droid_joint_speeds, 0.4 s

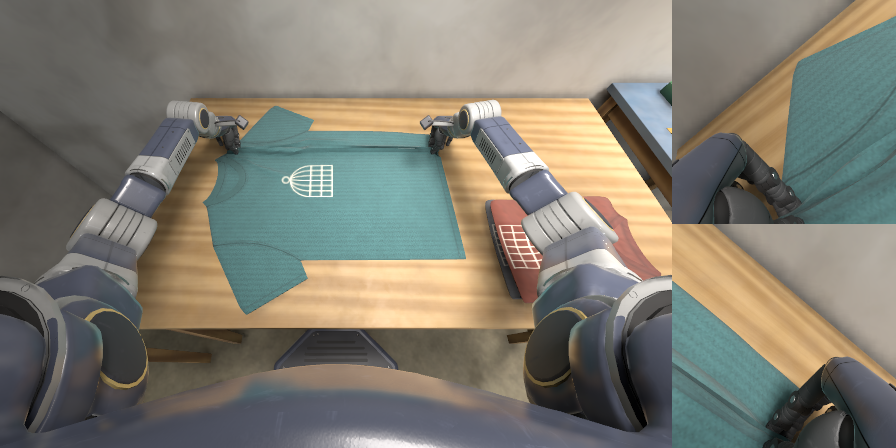R joints 33 61 -68 42 50 -44 9, 698 -303 817, 0 0 -100, 100 0 0, 1, tips 17 34 125, 22 50 126, 7 49 126, -12 47 122, -27 49 109. L joints 32 59 -60 41 46 -46 4, 697 310 817, 0 0 -100, -100 0 0, 1, tips 16 -33 125, 21 -50 125, 8 -50 126, -12 -47 122, -28 -49 109. Torso joints 592. Base. Head 0 62. Camera 98 0 1434, 47 0 -88, 0 -100 0

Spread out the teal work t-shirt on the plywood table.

[0.08, 0.10, 0.04, 0.22, -0.03, -0.24, 0.08, 1.00, 0.000, 0.000, 0.000, 0.000, 0.000, 0.000, 0.000, 0.000, 0.000, 0.000, 0.000, 0.000, 0.000, 0.000, 0.000, 0.08, 0.08, 0.04, 0.22, -0.03, -0.23, 0.07, 1.00, 0.000, 0.000, 0.000, 0.000, 0.000, 0.000, 0.000, 0.000, 0.000, 0.000, 0.000, 0.000, 0.000, 0.000, 0.000, 0.001, 0.000, 0.000, 0.000, 0.00, 0.00]
